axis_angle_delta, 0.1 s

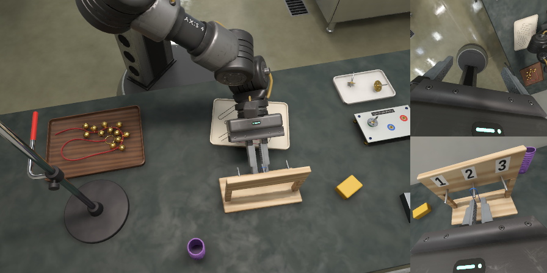R 648 -423 53, 58 -64 -50, -74 -68 0, 11. L 457 -9 388, 0 0 -100, 0 -100 0, 110. Camera 706 -688 669, -29 39 -87, 82 57 -2

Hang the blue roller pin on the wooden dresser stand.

right position: 0.4 -0.5 -0.3; gripper: 1.0
left position: 0.0 0.0 0.0
